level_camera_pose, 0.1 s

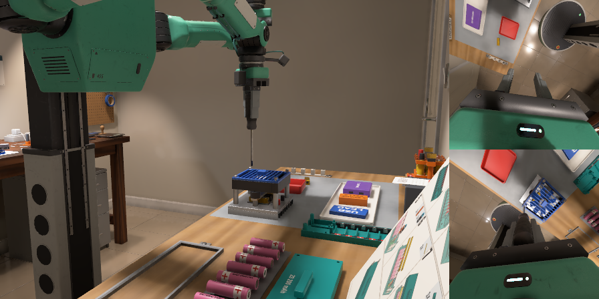R 72 62 1048, -1 100 0, 39 0 -92, 29. L 96 -133 1276, -1 100 -1, -98 0 17, 45. Base. Camera 309, 0 15 99, 100 1 0
R518516512499600500539500408029 L524467569499600499402500517045 B500500500

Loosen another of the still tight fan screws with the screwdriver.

R518514512499600501509501400000
